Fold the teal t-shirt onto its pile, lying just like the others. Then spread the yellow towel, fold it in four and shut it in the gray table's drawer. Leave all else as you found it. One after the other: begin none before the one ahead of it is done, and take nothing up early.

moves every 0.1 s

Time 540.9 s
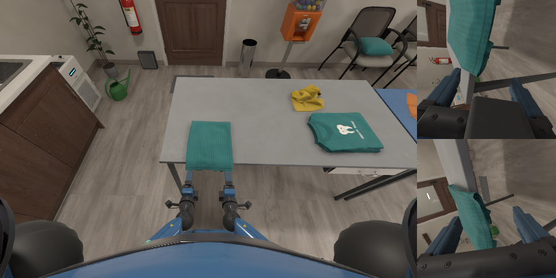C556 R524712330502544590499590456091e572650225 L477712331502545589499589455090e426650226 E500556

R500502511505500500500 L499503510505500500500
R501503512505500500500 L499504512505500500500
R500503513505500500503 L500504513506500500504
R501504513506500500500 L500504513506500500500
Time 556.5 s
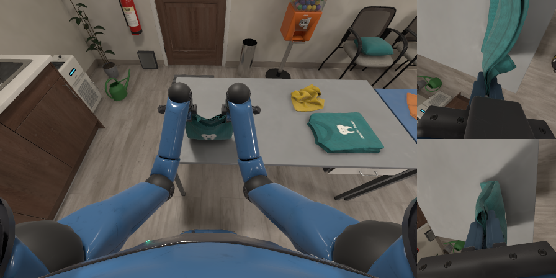C556 R525650380501594535498535406009e541639294 L477650381501594535498535406009e459639295 E500556

R500496501498500500500
R500498500
L500499499
hold
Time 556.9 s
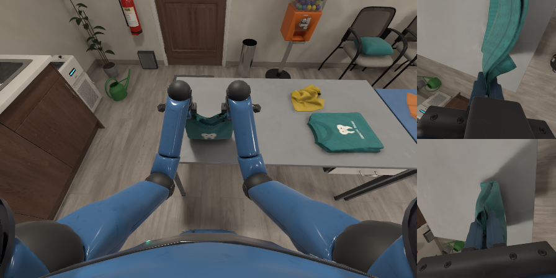C556 R525650380501594534498534406009e541638296 L477650382501594535498535406009e459638297 E500556

hold
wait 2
R500499499
R500496499e500497499 L500496499e500496500
R500490499e500491499 L500490499e500490500
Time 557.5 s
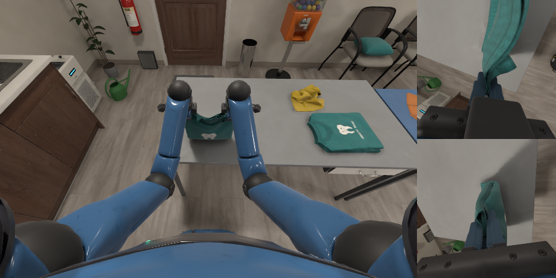C556 R525649380501594534498534406009e541638295 L477649381501594535498535406009e459638296 E500556

R500483499e500484500 L500483500e500483501
R500477499e500480501 L500477500e500479502
R500474500e499478502 L500474499e501478503
R500477500e500479501 L500477499e500479501
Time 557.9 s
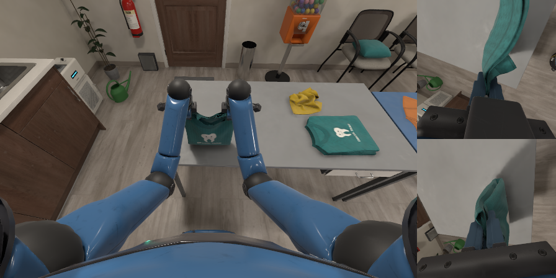C556 R525648380501594534498534406009e541638296 L477648382501594535498535406009e459637297 E500556

R500479500e500480500 L500479499e500479501
R500480500e500480500 L500480500e500480501
R500480500e500481500 L500480500e500480501
R500480499e500481499 L500480500e500480500
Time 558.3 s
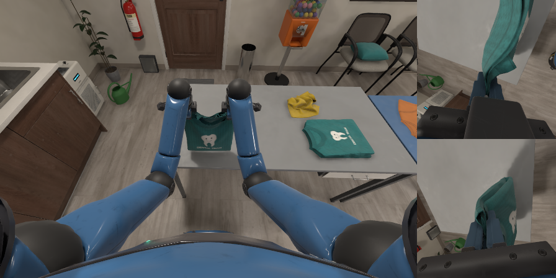C556 R525648380501594534498534406009e541638296 L477648382501594535498535406009e459637297 E500556

R500479499e500480500 L500479499e500480500
R500480499e500480499 L500480499e500480500
R500480500e500480499 L500480499e500480500
R500483500e500481498 L500483499e500481499
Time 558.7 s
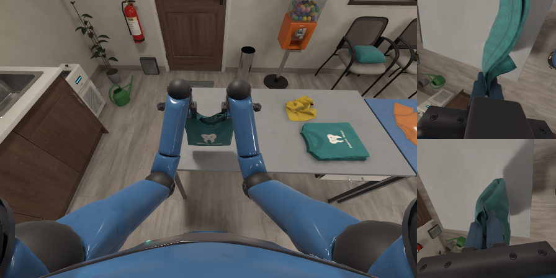C556 R525648380501594534498534406009e541638296 L477648381501594535498535406009e459637297 E500556

R500488500e501485497 L500489500e499484498
L500495500
hold
hold
